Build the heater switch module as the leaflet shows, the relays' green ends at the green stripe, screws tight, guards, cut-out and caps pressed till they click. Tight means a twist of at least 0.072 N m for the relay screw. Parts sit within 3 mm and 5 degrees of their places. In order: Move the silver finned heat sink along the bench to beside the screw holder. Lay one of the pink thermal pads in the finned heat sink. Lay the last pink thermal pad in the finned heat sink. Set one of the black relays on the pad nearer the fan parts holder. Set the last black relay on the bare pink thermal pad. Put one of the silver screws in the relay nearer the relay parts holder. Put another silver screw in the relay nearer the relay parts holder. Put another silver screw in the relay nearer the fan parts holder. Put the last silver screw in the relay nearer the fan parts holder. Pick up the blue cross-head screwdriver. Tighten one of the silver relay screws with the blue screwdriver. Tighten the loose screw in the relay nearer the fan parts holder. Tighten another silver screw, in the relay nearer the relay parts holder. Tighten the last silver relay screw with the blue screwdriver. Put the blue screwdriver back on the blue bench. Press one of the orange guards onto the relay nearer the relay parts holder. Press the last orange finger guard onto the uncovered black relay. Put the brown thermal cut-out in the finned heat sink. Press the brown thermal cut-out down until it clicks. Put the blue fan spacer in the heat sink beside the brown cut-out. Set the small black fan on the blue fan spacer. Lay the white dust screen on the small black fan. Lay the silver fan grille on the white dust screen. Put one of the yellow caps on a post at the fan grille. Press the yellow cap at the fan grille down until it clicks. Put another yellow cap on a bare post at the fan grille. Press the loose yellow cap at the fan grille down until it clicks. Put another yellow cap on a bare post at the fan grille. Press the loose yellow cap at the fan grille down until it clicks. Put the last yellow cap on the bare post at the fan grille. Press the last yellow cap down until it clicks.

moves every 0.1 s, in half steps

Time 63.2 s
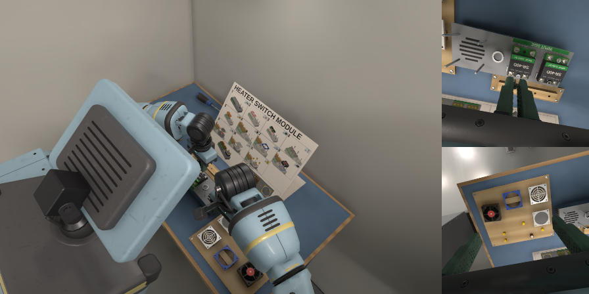C550 R514684336499600499435500576110e543641266 L489716406501600501436500577008e420675432

L427510458
L463530479
L490530494
L499516498
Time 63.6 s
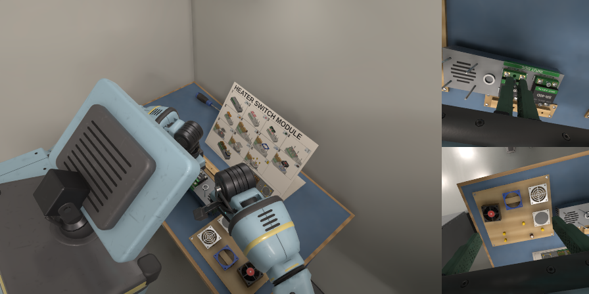C550 R514684336499600499435500576110e543641266 L482720402499600500436500577008e414677435

hold
hold
hold
L501506502
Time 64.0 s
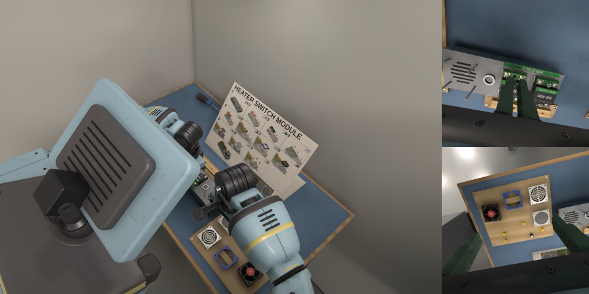C550 R514684336500600499435500576110e543641266 L482720402500600500436500577008e414677435

L501512502501500502500
L500514500
L501512497501500502500
L500510500
